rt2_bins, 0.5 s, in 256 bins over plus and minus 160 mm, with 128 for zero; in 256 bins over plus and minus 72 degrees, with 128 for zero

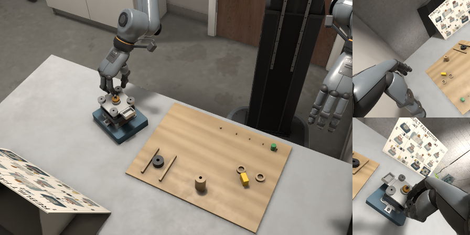R 379 -536 118, -1 0 -100, 83 -56 -1, 21, tips 17 27 124, 25 64 125, 6 64 124, -13 40 67. L 521 60 316, 0 0 -100, -93 36 0, 96, tips 17 13 122, 29 -106 123, 6 -107 125, -18 -107 121. Base. Camera 1204 -131 1038, -62 -16 -77, -21 98 -3

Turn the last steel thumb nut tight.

0 128 128 128 128 128 133 251 130 145 122 127 120 125 128 121 125 128 128 126 128 128 128 128 128 128 0 128 128 128 128 128 128 128 128 128 128 128 128 128 128 128
